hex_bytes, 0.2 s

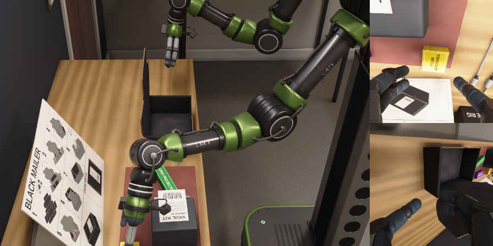R -44 914 1507, -13 78 -62, 12 -61 -79, 30, tips 0 -24 146, 12 23 147, -12 23 147. L -134 991 784, -25 97 -1, 3 0 -100, 69, tips 0 43 145, 12 -42 146, -12 -42 146. Base. Camera 1974, 1 62 78, 100 -1 0

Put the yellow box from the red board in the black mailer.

7FD7FD801800800800C328008008008008008008008008008518268FF80A7E781B743800800800800800800800800800800800800
